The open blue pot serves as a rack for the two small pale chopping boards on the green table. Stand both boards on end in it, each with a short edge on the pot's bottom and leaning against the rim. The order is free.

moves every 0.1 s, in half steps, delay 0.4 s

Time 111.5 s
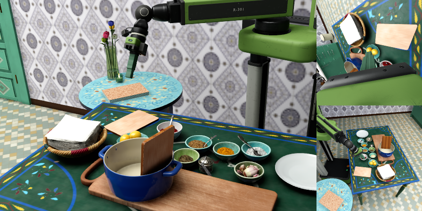C525 R461638617472585455541553574000e506581647

hold
hold
hold
R500506500e500506500
R500516500e500516500
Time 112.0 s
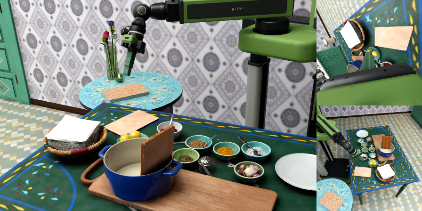C525 R459638621471584455546553571000e504581652

R500528500e500528500
R500540500e500540500
R500552500e499548498
R500564500e496556495
R499570498e495558493
R499570498e496558495
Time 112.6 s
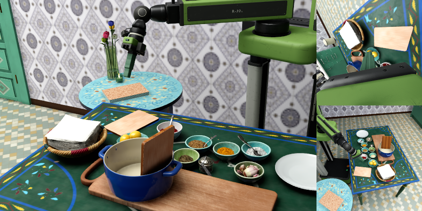C525 R459642621471585455546553571000e504585652

R500570500e497558497
R500568500e499558498
R500566500e500558500
R500568500e499558498
R500568500e499558498
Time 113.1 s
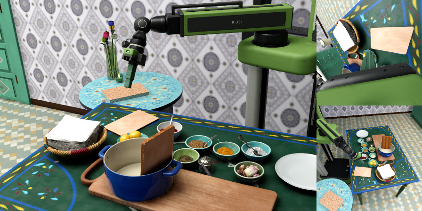C525 R459653621472585456547552571000e503594651

R500566500e500558500
R500564500e500558500
R500566500e500558500
R500568500e497558499
R500568500e497558499
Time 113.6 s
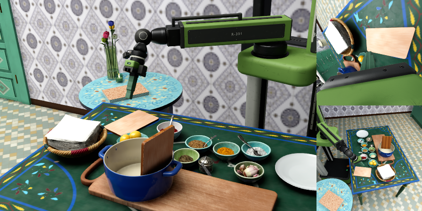C525 R459667621472586457547552572000e503609651

R500568500e497558499
R500566500e500558500
R500566500e500558500
R498562501e501558502
R498554501e505558507
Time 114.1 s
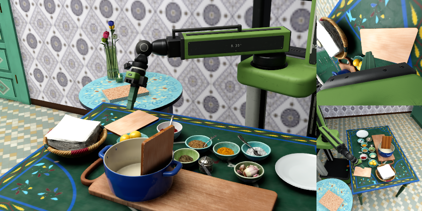C525 R459678621472586457547552572000e503619651

R500542500e504546505
R500526500e503530503
hold
hold
hold
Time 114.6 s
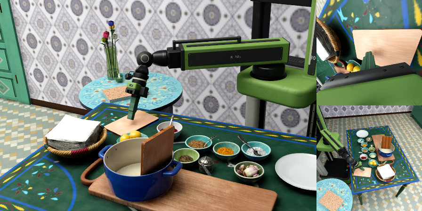C525 R459690621471585456546553571000e504632652

hold
R499502498502500499500
R499504498504500498500
R499508498505500498500
R498510501507500495500
R496510511507500495500
R494508522507500495500
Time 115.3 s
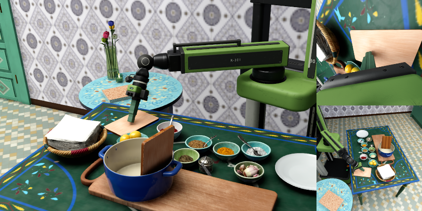C525 R459692621471585455546553571000e504635652

R493506540
R492504556
R489504564
R487504569
R487504571
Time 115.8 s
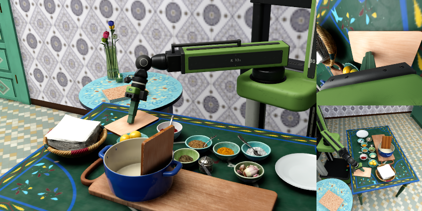C525 R459694622473587459548549573000e502635651

R486504574
R487504575
R487504575
R487504575
R487504575
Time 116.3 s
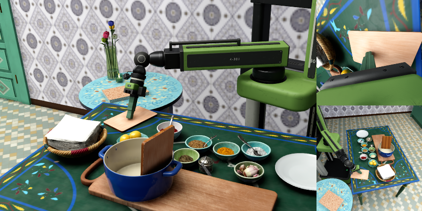C525 R457694636474587459548549573000e499635664

R488504573
R488504568
R489504555
R492504541
R493504525
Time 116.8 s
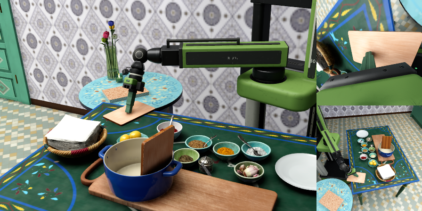C525 R455694649474587459548549573000e497635673

hold
hold
hold
hold
R497502503501500502500
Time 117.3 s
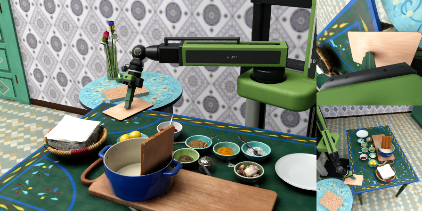C525 R453694660474587459548549573000e496635682

R500496504495500504500
R504486509490500507500
R514472518481500512500
R525458528474500516500
R537446539468500521500
R543436549464500522540
R550428555463500525540
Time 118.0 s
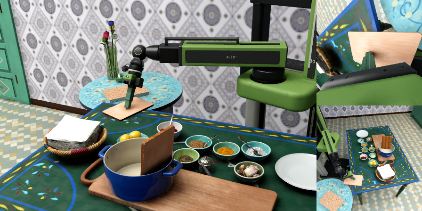C525 R453693660472586457547551572000e497636684

R551422556463502525540
R551418556463502525540
R548416555463500525528
R547418552466500522500
R542424547469500520500
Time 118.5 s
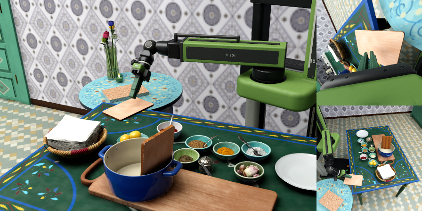C525 R462681670460568438537574557023e514635703

R534440538477500517500
R525456526483500512500
R514474516490500507500
hold
hold
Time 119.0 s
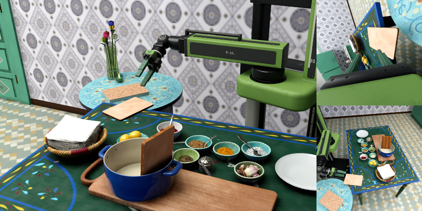C525 R471665681450544425524590537058e527635718

R500498500
hold
hold
R500502500
R500512500e498512501
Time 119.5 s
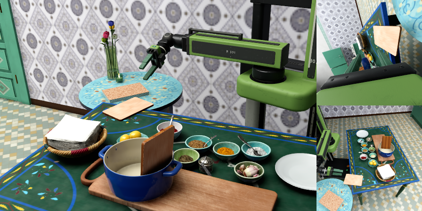C525 R474661683449538423521593531058e529635720

R500526500e498528501
R500544500e498542501
R500558500e497552499
R499570498e497558497
R499572498e497558497
R500566500e497558499
R500564500e498558501
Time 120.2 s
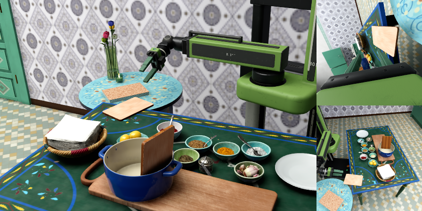C525 R474665683449538423521593531058e529639720

R500562500e498558501
R500564500e498558501
R500564500e498558501
R500564500e498558501
R500564500e498558501
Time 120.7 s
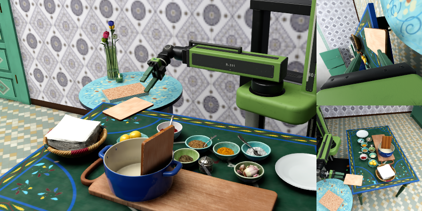C525 R474678683449539423521592532058e529651720

R500564500e498558501
R500556500e499558503
R500544500e499552503
R500528500e499534503
hold
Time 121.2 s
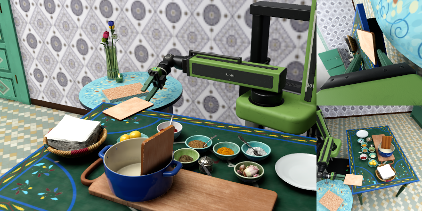C525 R474691683449539423521592532058e529664720

hold
hold
R496500495
R491500489
R484500479
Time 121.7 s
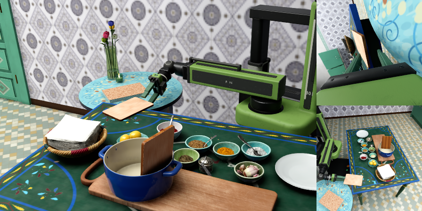C525 R474698683449538423521593531058e529673720

R478500470
R476500465
R475500463
R480500469
R485500476
hold
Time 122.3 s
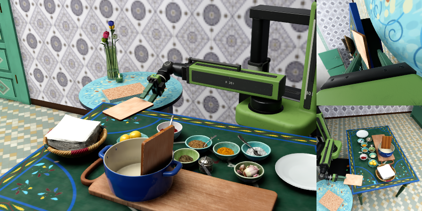C525 R472698680449538423521593531058e527673718

hold
hold
R499498498500500500460
R499498498500500500460
R500500500500500500460
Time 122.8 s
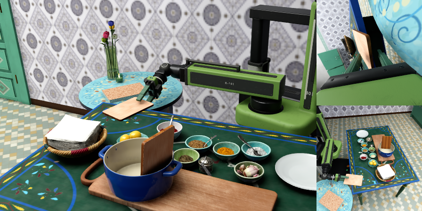C525 R468698675449538423521593532058e524673713

R500500500500500500460
R500500500500500500473
hold
hold
hold
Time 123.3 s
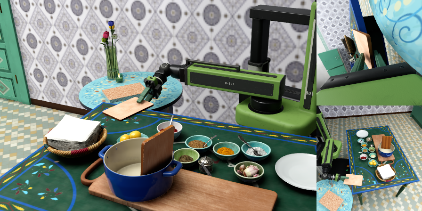C525 R468698674449538423521593531027e524673713

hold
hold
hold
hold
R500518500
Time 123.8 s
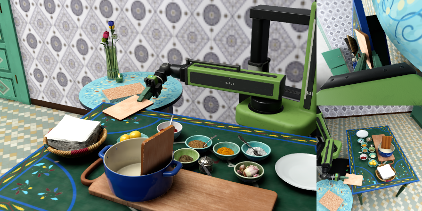C525 R468696674448534422519594528022e524673714

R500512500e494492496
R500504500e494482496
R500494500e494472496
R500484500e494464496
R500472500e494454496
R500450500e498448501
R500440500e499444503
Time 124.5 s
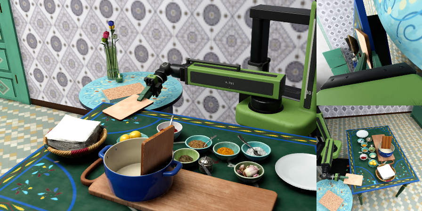C525 R468694674448533422519594528020e524672714

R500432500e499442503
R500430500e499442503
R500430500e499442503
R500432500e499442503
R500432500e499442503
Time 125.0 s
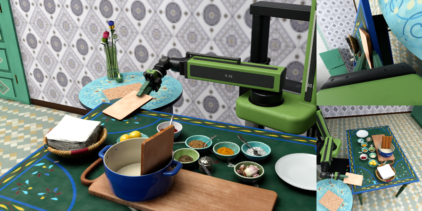C525 R468687674449537423521593531025e524662713

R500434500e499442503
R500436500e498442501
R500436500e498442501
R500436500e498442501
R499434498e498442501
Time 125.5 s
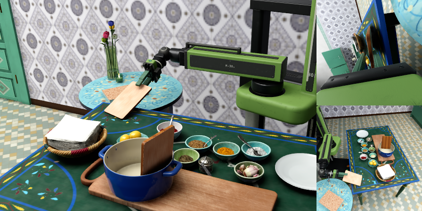C525 R468674674448536422520593530028e524650713

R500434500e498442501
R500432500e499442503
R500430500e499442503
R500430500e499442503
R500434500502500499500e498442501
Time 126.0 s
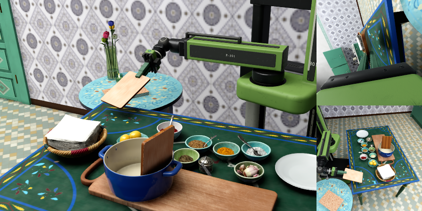C525 R468662674448536422520593530009e524637713

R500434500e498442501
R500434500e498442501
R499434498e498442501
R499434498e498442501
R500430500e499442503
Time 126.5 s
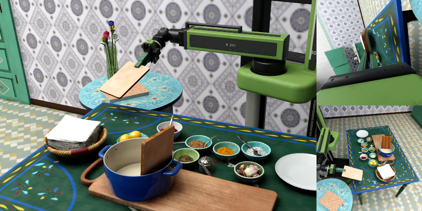C525 R468649674448536422520593530009e524625713

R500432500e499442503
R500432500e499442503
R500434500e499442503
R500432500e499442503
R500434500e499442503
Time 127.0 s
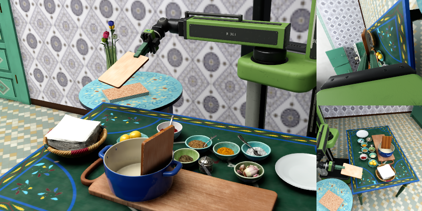C525 R468637674448536422520593530009e524612713

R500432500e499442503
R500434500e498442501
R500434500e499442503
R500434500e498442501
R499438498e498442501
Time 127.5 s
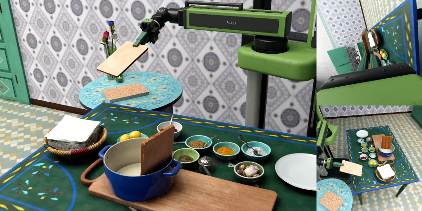C525 R468624674448536422520593530009e524600713

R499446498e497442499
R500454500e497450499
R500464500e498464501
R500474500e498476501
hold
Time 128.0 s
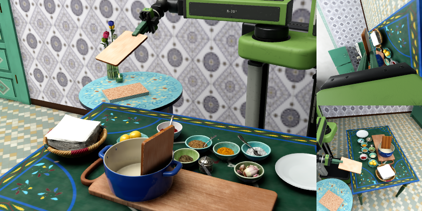C525 R468611674448537423520593531009e524585713

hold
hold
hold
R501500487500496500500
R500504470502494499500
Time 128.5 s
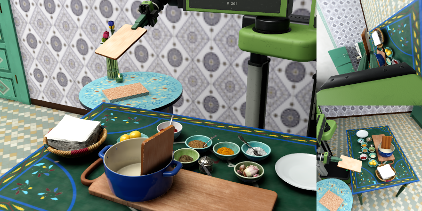C525 R468605674449538423521593531009e524580713

R501510438504488498500
R500516410507482497500
R501522384509478496500
R502526370511474495500
R504526361511474495500
R504526359511472495500
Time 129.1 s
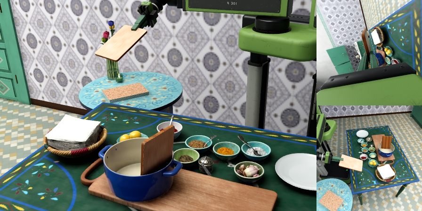C525 R468607668452540421520592534009e521580707

R504526359511472495500
R504526359513472494500
R504526359513472494500
R504526359511472495500
R504524359511472495500
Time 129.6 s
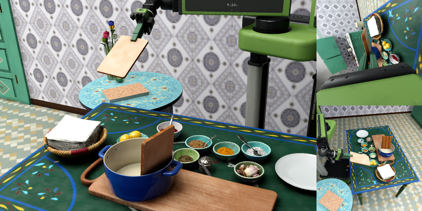C525 R468612641469548418517587545009e512580686

R504524359511472495500
R503522357511472495500
R504522359513472494500
R504522359513474494500
R502520359513474494500
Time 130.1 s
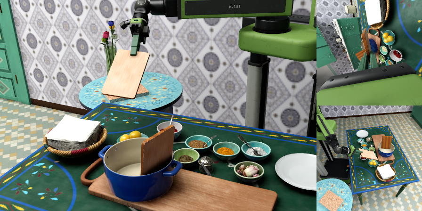C525 R469618615486557419511582556009e503580667

R502520359513472494500
R502518359511472495500
R502516366511474495500
R504514378511476495500
R502508405507482497500
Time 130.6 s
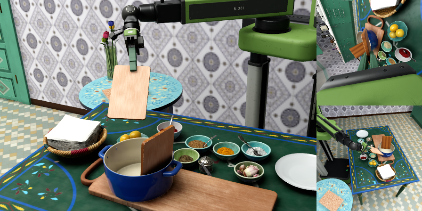C525 R469623586504565424503576565009e491580640

R502504434505488498500
R501500462
hold
hold
hold
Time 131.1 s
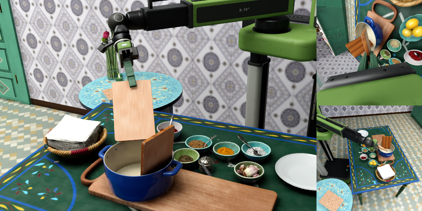C525 R470627560520571432493570571009e480580613

hold
R500496500
R500488500e496490502
R500480500499500498500e496482502
R500478500e496482500
R500486500
hold
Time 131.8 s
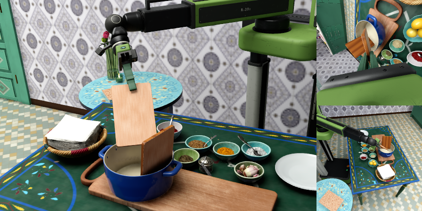C525 R470627555522571434492569572009e479580608

hold
R500500500
R501506493503500501500
R503518486510500502500
R504534470523500503500
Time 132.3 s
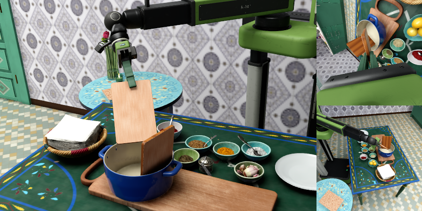C525 R470625555523571434492569572009e478577608

R506548454534500503500
R508556440541500504500
R508556433546500506500
R507552436546500506500
R507544442549500507500
R506536454546500506500
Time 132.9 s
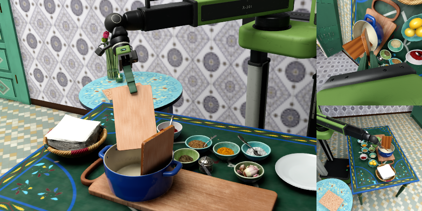C525 R471630551522579442491560579009e479577599

R504526463544500507500
R502516475535500504500
R502510484526500504500
hold
hold
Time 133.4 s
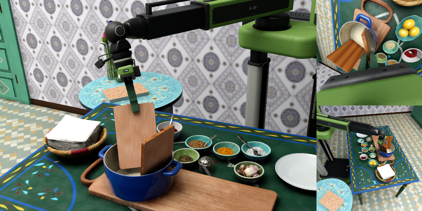C525 R472640538519594473489529595009e481577570

hold
hold
hold
R501500502
hold
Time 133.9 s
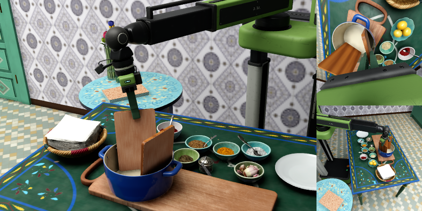C525 R472643535516598490489512599009e482577557

hold
hold
R501502502502500499540
R501502502502500499540
R500502500502498499539
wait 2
R500500500
hold
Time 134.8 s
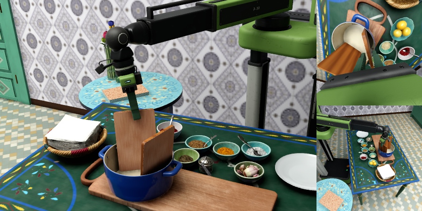C525 R472643535516598490489512599040e482577557

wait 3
R500496500
R500486500e499486498
R500470500e499470498
R500452500e497456499
R500436500e494446501
R500430500e495442502
